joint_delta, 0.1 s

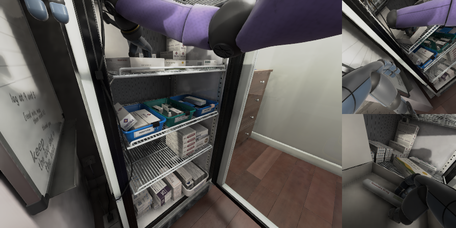R joints 88 15 -54 57 17 -100 102, 739 -258 1013, 36 5 -93, 28 -96 5, 36, tips 16 15 105, 26 66 107, 7 66 107. L joints 107 2 -71 111 67 -116 99, 411 -44 1080, 0 0 -100, -100 0 0, 83, tips 17 11 104, 26 -92 107, 7 -92 107. Torso joints 271. Camera 242 -55 1023, 74 -54 -40, -59 -81 0

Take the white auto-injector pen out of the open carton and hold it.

R502498500496500502499491t500505500i500495500m500495500
